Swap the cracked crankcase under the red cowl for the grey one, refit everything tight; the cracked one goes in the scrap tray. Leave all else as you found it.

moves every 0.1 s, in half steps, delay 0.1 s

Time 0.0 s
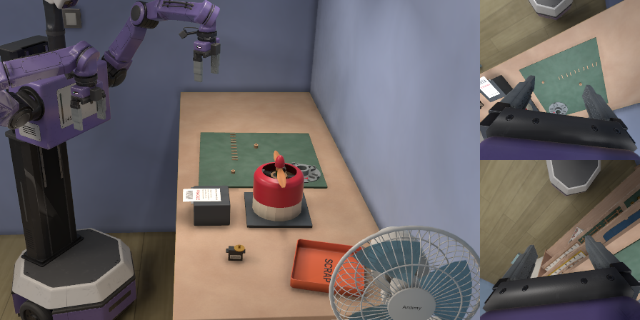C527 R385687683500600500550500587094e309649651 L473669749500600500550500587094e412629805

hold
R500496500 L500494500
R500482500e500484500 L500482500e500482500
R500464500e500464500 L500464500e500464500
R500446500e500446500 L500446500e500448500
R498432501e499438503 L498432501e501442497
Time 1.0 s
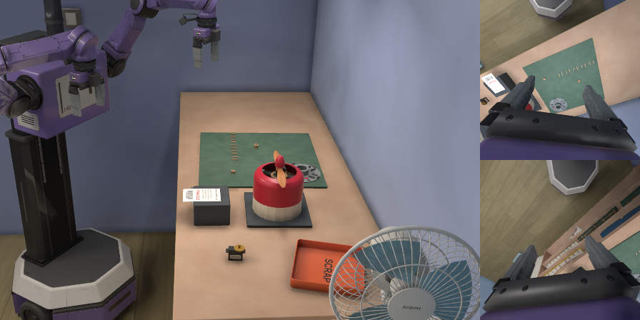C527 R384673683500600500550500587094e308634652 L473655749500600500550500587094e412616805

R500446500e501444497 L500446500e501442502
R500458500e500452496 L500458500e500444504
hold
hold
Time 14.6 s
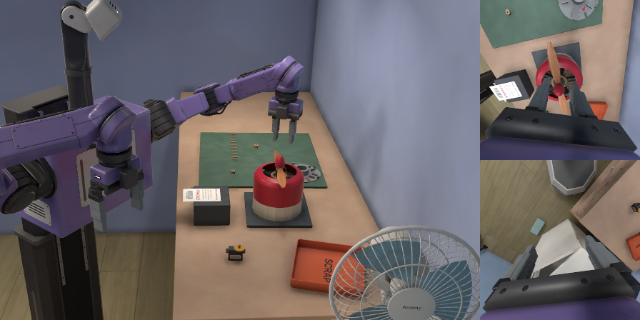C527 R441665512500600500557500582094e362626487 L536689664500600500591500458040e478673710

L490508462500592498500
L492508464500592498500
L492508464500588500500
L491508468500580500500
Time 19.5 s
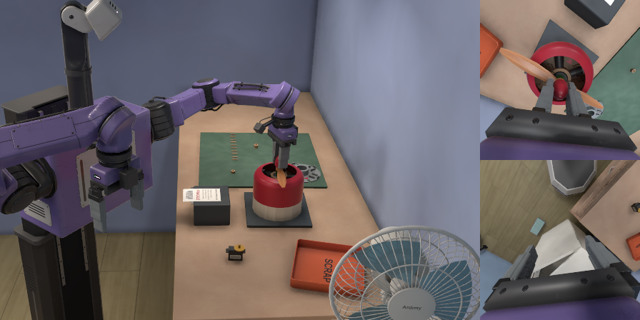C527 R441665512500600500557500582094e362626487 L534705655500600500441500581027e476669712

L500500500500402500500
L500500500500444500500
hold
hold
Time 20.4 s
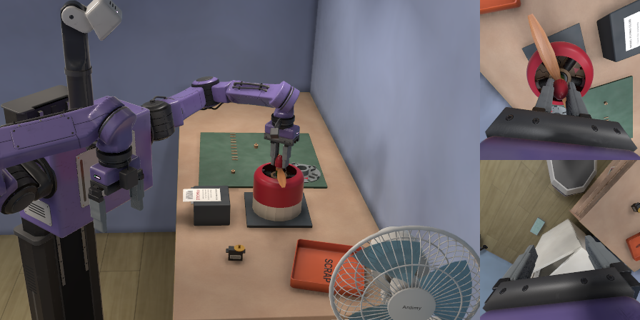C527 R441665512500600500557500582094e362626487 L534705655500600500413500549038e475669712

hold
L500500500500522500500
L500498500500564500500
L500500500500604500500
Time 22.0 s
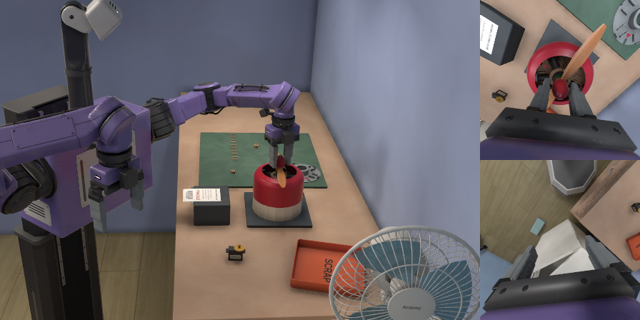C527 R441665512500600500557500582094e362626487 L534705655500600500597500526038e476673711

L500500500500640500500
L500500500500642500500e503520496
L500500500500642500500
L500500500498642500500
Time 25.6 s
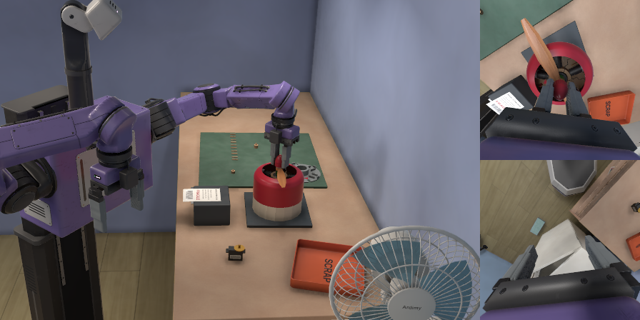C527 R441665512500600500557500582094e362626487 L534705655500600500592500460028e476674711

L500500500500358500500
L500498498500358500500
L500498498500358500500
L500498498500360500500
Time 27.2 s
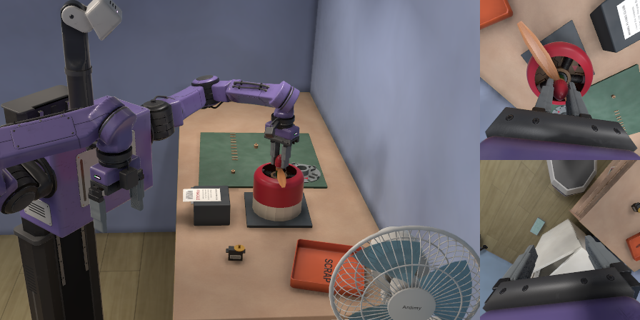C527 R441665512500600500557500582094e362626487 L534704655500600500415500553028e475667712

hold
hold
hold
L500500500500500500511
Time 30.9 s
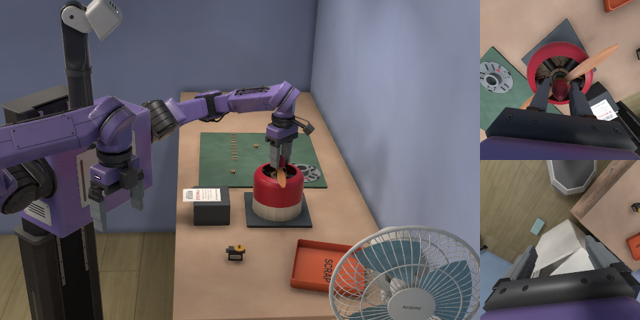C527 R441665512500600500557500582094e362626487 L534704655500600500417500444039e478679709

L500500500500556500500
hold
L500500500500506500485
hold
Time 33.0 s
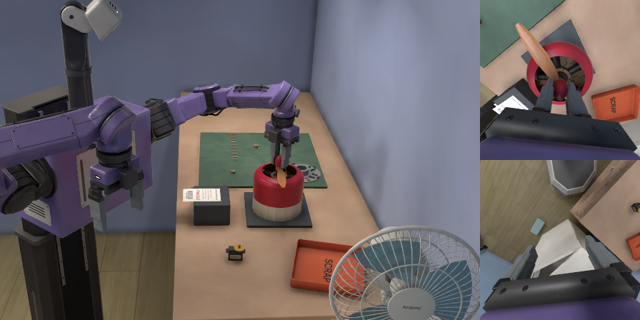C527 R441665512500600500557500582094e362626487 L534704655500600500587500451028e476673711

L500500500500360500500
L500500500500358500500
L500498500500358500500
L500498500500358502500
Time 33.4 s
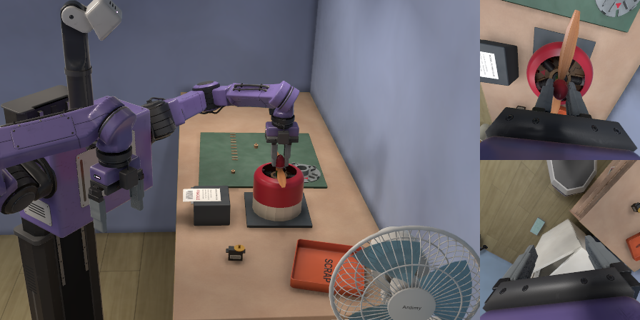C527 R441665512500600500557500582094e362626487 L534704655500600500597500526028e476672711

L500500500500358502500
L500500500500360500500
L500500500500360500500
L500500500500360500500
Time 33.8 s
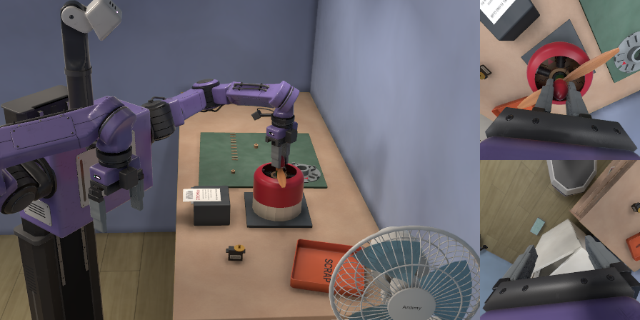C527 R441665512500600500557500582094e362626487 L534704655500600500551500586028e476670711

L500500500500358500500
L500500500500358500500
L500500500500358500500
L500500500500360500500
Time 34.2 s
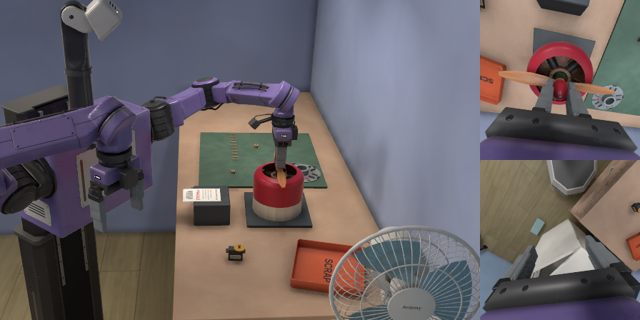C527 R441665512500600500557500582094e362626487 L534704655500600500476500597028e475669712

L500500500500360500500
L500500500500366500500
L500500500500402500500
L500500500500442500500
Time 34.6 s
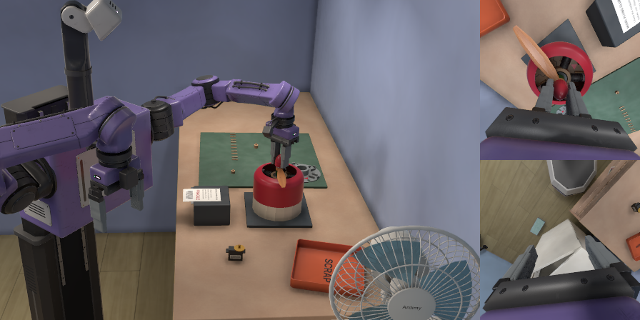C527 R441665512500600500557500582094e362626487 L534704655500600500418500557028e475667712

hold
hold
hold
hold
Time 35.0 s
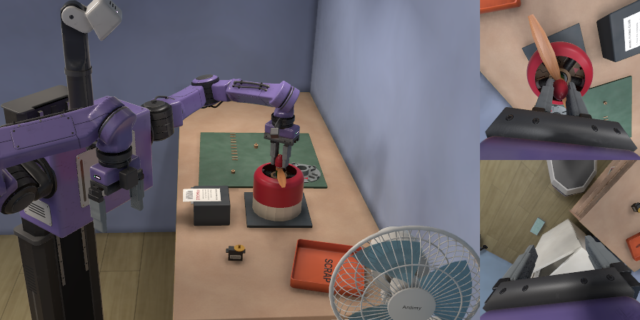C527 R441665512500600500557500582094e362626487 L534704655500600500412500548028e475667712

L500500500500500500511
hold
hold
hold
L500498500500524500500
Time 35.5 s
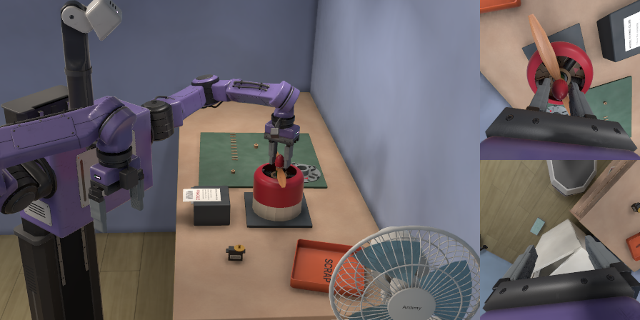C527 R441665512500600500557500582094e362626487 L534704655500600500412500548039e475667712

L500498500500566500500
L500500500500604500500
L500500500500628500500
L500500500500636500500
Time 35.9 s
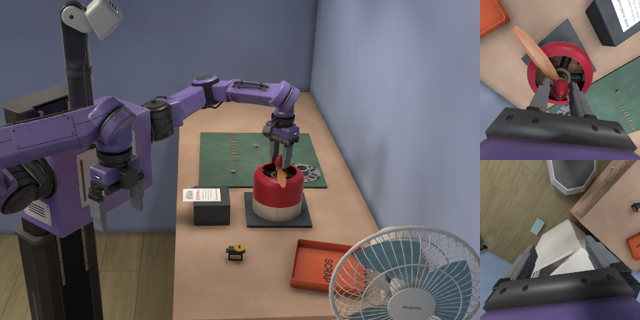C527 R441665512500600500557500582094e362626487 L534704655500600500442500581039e475668712

L500500500500640500500
L500500500500642500500
L500500500500642500500
L500500500500642500500
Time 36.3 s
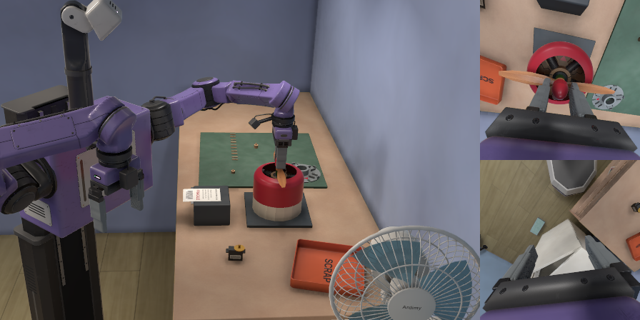C527 R441665512500600500557500582094e362626487 L534704655500600500515500599039e476669712

L500500500500640500500
L500500500500640500500
L500500500500640500500
L500500500500640500500
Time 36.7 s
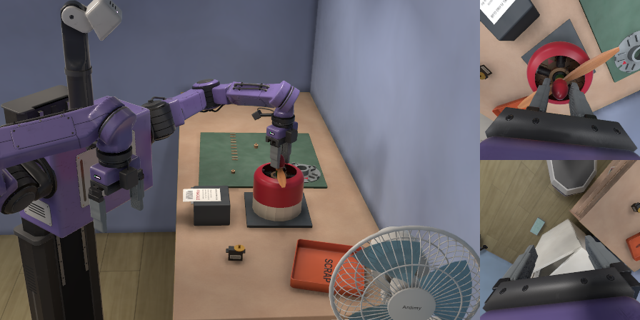C527 R441665512500600500557500582094e362626487 L534704655500600500580500561039e476671711

L500500500500642500500
L500500500500642500500
L500498500500642500500
L498500500500640500500
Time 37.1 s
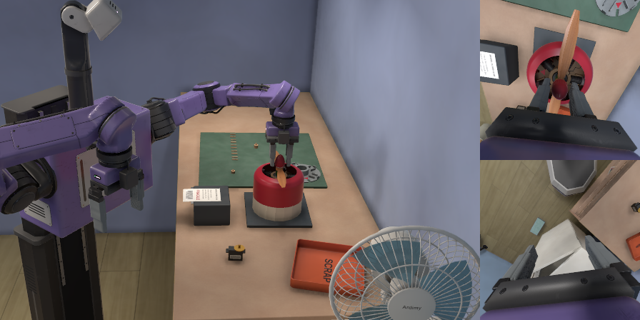C527 R441665512500600500557500582094e362626487 L534704655500600500599500487039e476672711

L498500500500640500500
L498500500500640500500
L500500500500640500500
L500500500500642500500
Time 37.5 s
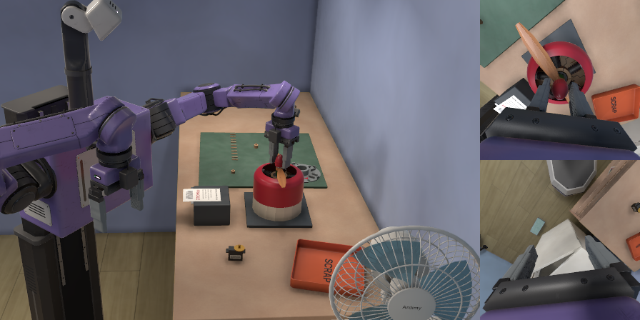C527 R441665512500600500557500582094e362626487 L534704655499600500562500422039e477674711

L500500500500642500500e503520496
L500500500500642500500
L500500500498640500500
L500500500498640500500
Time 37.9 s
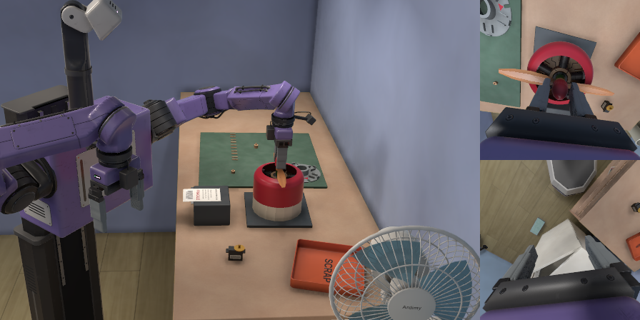C527 R441665512500600500557500582094e362626487 L534704655500600500489500401039e477677710

L500500500498640500500
L500500500500640500500
L500500500500642500500
L500500500500618500500
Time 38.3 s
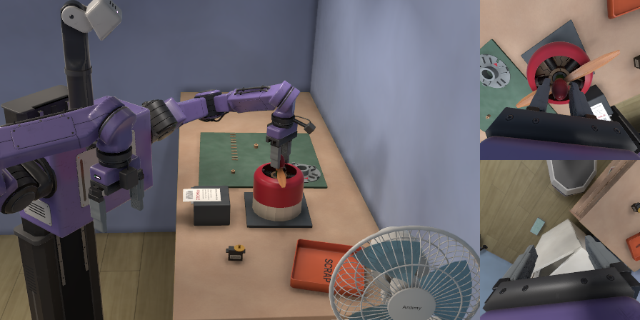C527 R441665512500600500557500582094e362626487 L534704655500600500423500436039e478679709

L500500500500576500500
L500498500500536500500
hold
L500498500500504500485
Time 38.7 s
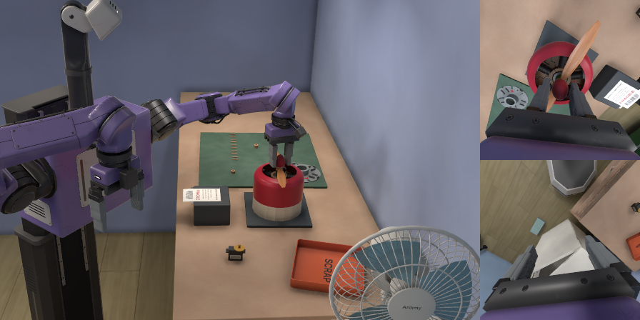C527 R441665512500600500557500582094e362626487 L534704655500600500406500465039e478680709

hold
L500500500
hold
L500500500500476500495
L500500500500436500500
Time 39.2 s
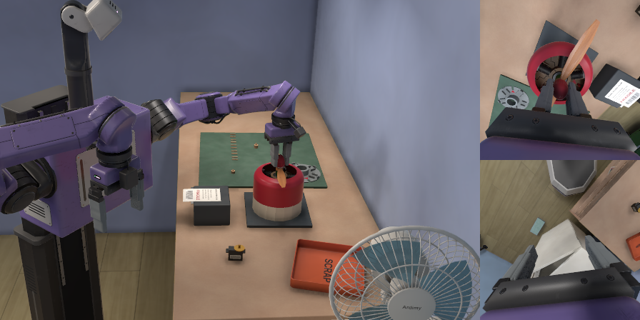C527 R441665512500600500557500582094e362626487 L534704655500600500407500464028e478680709

L500500500500396500500
L500500500500372500500
L500500500500362500500
L500500500500360500500
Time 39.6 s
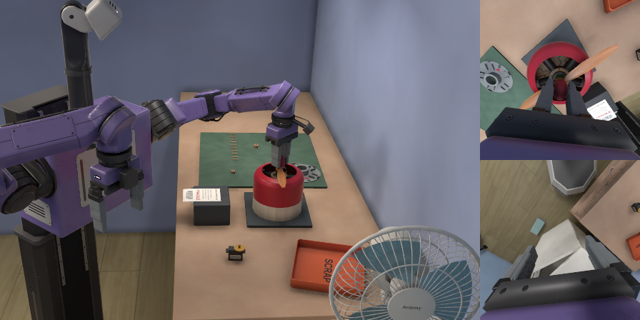C527 R441665512500600500557500582094e362626487 L534704655500600500445500417028e478678710

L500500500500360500500
L500500500500360500500
L500500500500358500500
L500500500500358500500
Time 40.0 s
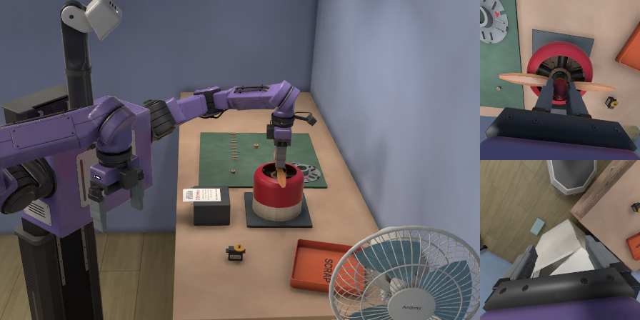C527 R441665512500600500557500582094e362626487 L534704655500600500519500402028e477675710

L500500500500358500500
L500500500502360500500
L500500500500360500500
L500500500500360500500
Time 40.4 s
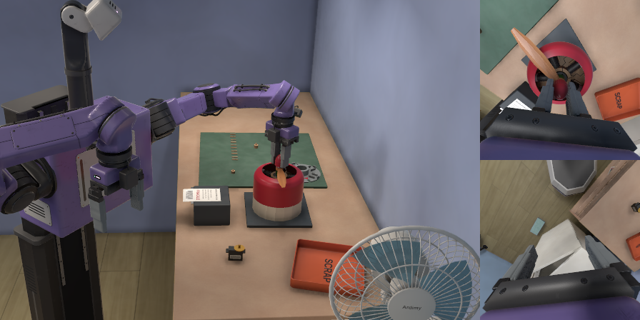C527 R441665512500600500557500582094e362626487 L534704655500600500582500443028e476673711

L500500500500358500500
L500500500500358500500
L500500500500358500500
L500500500500360502500
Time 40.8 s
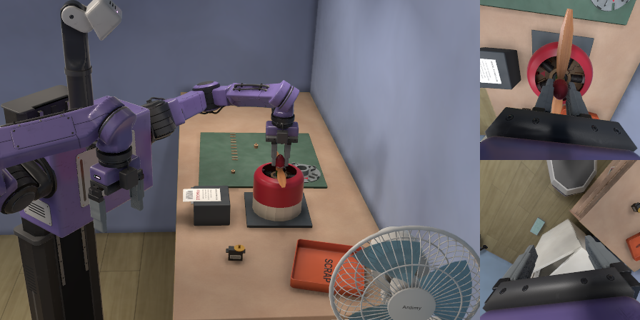C527 R441665512500600500557500582094e362626487 L534704655500600500599500517028e476672711

L500500500500360502500
L500500500500360500500
L500500500500358500500
L500500500500358500500
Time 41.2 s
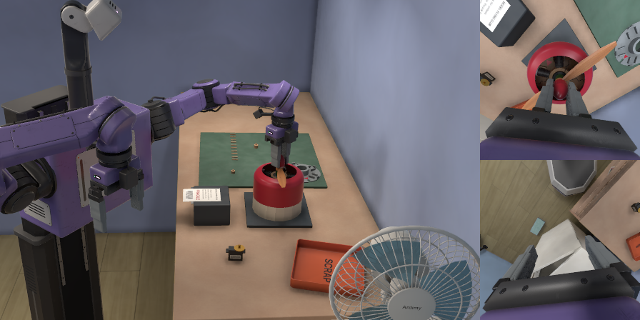C527 R441665512500600500557500582094e362626487 L534704655500600500559500581028e476670711

L500500500500358500500
L500500500500360500500
L500500500500360500500
L500500500500360500500
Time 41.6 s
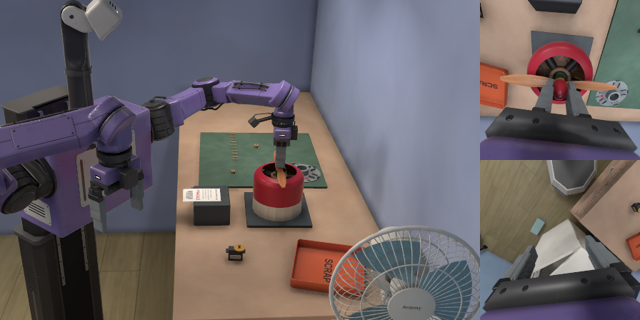C527 R441665512500600500557500582094e362626487 L534704655500600500486500599028e476669712

L500500500500358500500
L500500500500358500500
L500500500500382500500
L500500500500424500500
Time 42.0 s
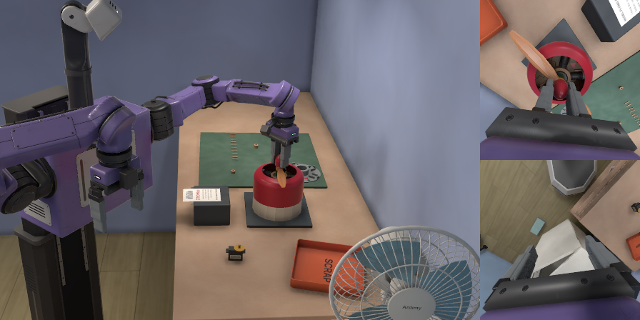C527 R441665512500600500557500582094e362626487 L534704655500600500422500562028e475667712

L500500500500462500500
hold
hold
hold
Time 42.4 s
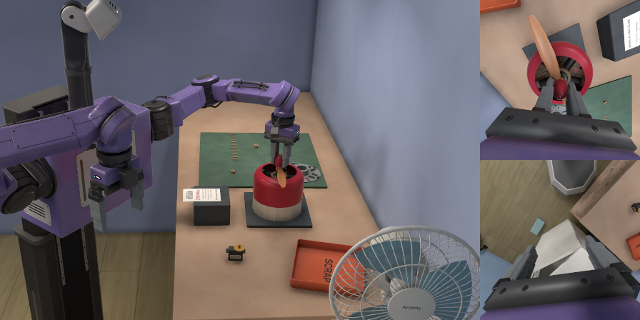C527 R441665512500600500557500582094e362626487 L534704655500600500412500548028e475667712

L500500500500500500511
hold
hold
hold
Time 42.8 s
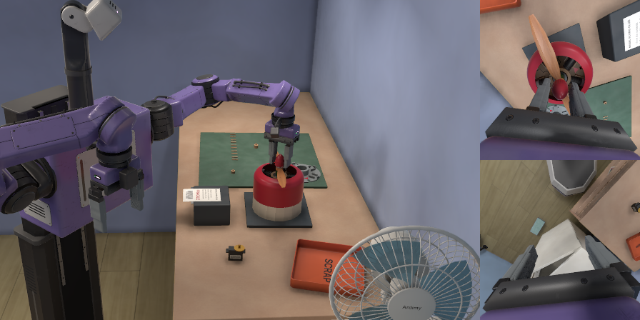C527 R441665512500600500557500582094e362626487 L534704655500600500412500548039e475667712

L500500500500508500500
L500500500500544500500
L500500500500586500500
L500500500500618500500
L498500500500634500500
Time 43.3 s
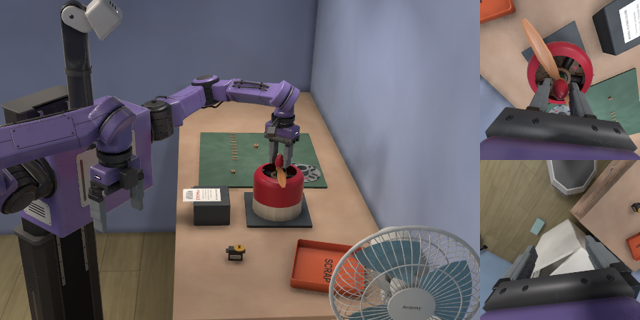C527 R441665512500600500557500582094e362626487 L534704655500600500428500570039e475668712

L500500500500638500500
L500500500500640500500
L500500500500640500500
L500500500500642500500
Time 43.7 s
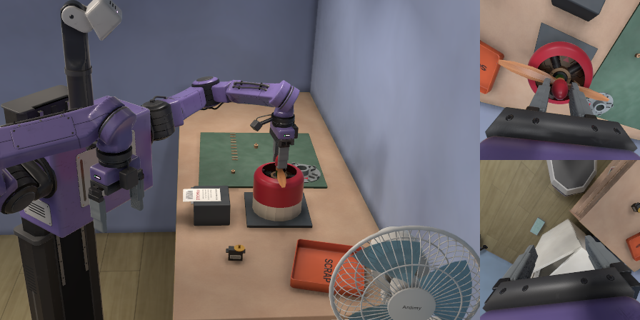C527 R441665512500600500557500582094e362626487 L534704655500600500495500600039e476669712

L500500500500642500500
L500500500500642500500
L500500500500640500500
L500500500500640500500
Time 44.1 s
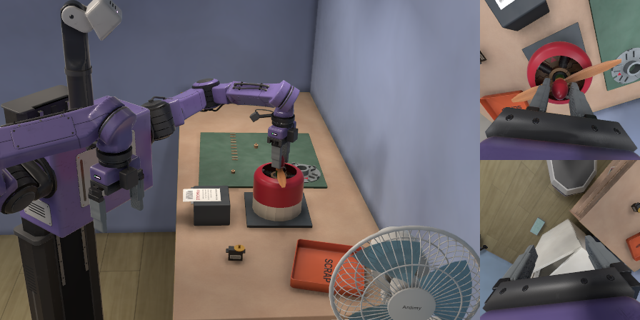C527 R441665512500600500557500582094e362626487 L534704655500600500567500574039e476671711

L500500500500640500500
L500498500500640500500
L500500500500642500500
L500500500500642500500
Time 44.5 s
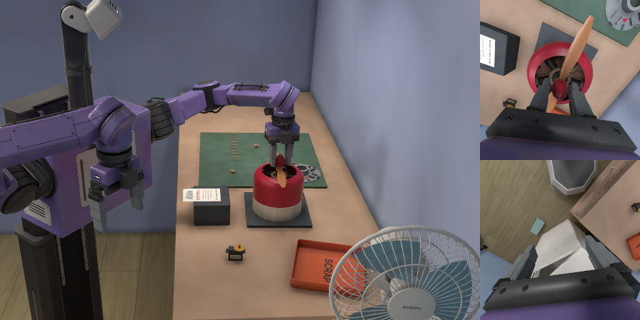C527 R441665512500600500557500582094e362626487 L534704655500600500600500507039e476672711

L500500500500642500500
L498500500500640500500
L498500500500640500500
L500500500500640500500
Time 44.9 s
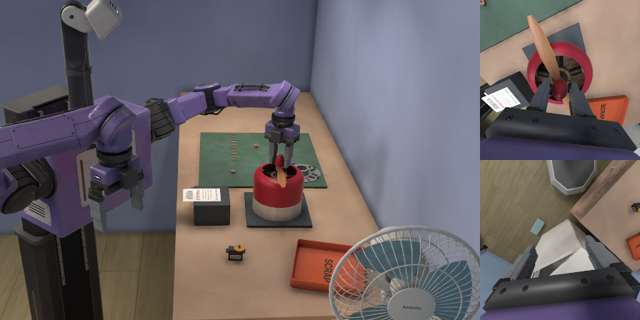C527 R441665512500600500557500582094e362626487 L534704655499600500576500435039e477674711

L500500500500640500500
L500500500500640500500e503520496
L500498500498642500500
L500498500498642500500
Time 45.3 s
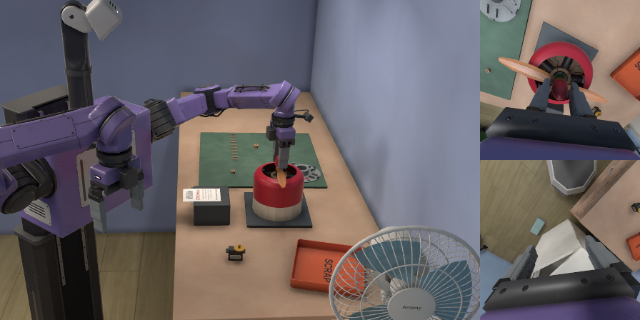C527 R441665512500600500557500582094e362626487 L534704655499600500509500400039e477676710

L500500500498642500500
L500500500500640498500
L500500500500640498500
L500500500500634500500
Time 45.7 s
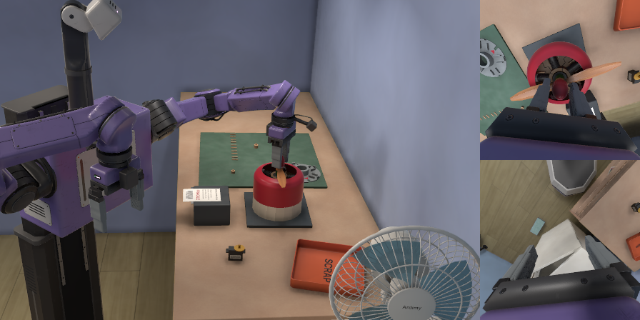C527 R441665512500600500557500582094e362626487 L534704655500600500437500423039e478679709

L500500500500598500500
L500500500500556500500
L500500500500522500500
L500500500500506500485
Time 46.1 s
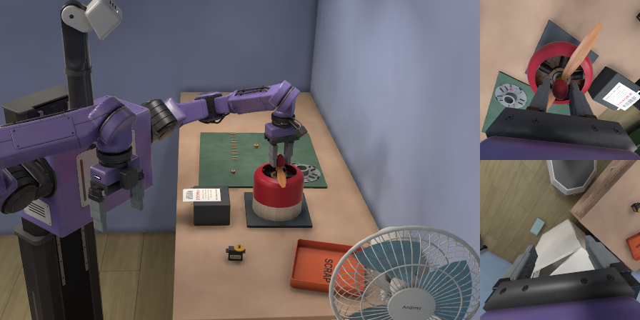C527 R441665512500600500557500582094e362626487 L534704655500600500407500464039e478680709

hold
hold
hold
L500498500500492500500
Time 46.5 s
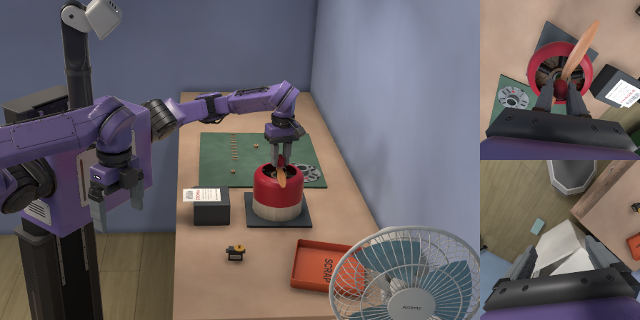C527 R441665512500600500557500582094e362626487 L534704655500600500406500465028e478680709

L500498500500456500495
L500498500500416500500
L500498500500382500500
L500498500500366500500
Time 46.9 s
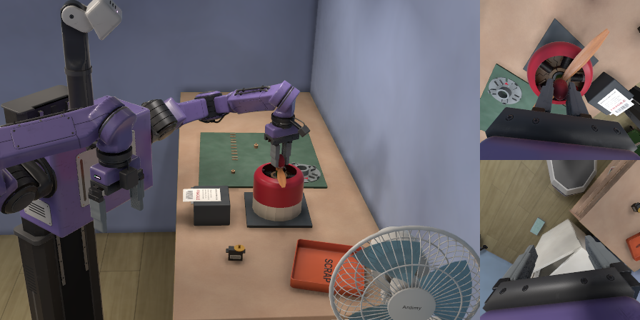C527 R441665512500600500557500582094e362626487 L534704655500600500424500435028e478679709

L500498500500362500500
L500498500500360500500
L500498500500360500500
L500498500500358500500
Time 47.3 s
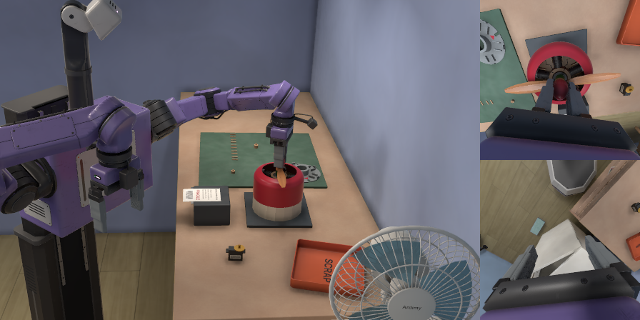C527 R441665512500600500557500582094e362626487 L534704655500600500490500401028e477676710

L500498500500358500500
L500496500500358500500
L500496500500360500500
L500496500500360500500
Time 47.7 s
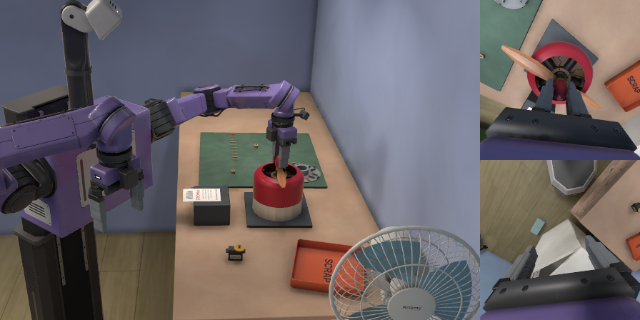C527 R441665512500600500557500582094e362626487 L534704655500600500562500422028e477674711

L500496500500360500500
L500496500500358500500
L500496500500358500500
L500496500500358500500
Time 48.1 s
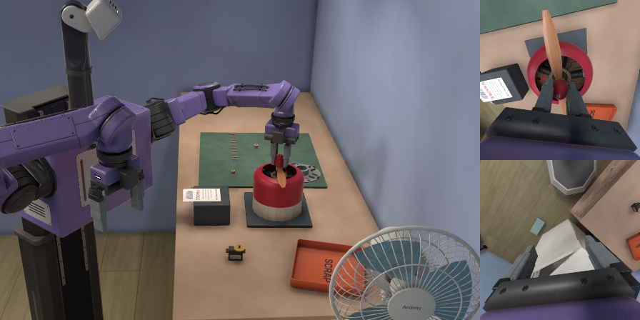C527 R441665512500600500557500582094e362626487 L534704655500600500599500488028e476672711

L500496500500360500500
L500496500500360500500
L500496500500360500500
L500496500500358500500
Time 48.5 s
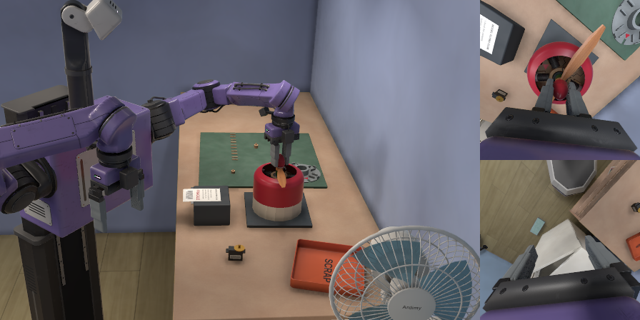C527 R441665512500600500557500582094e362626487 L534704655500600500580500560028e476671711

L500496500500358500500
L500494500500358500500
L500494500500358500500
L500494500500360500500
